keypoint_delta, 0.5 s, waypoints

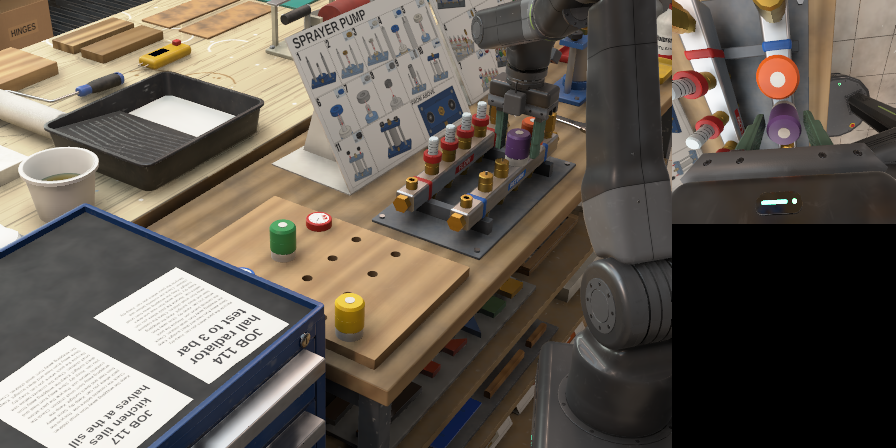R 325 747 1476, 0 100 0, 81 0 -58, 55. Base. Camera 846, 0 53 85, 100 0 0

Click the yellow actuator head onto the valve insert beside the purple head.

R498446497499499500499499500 B500500500
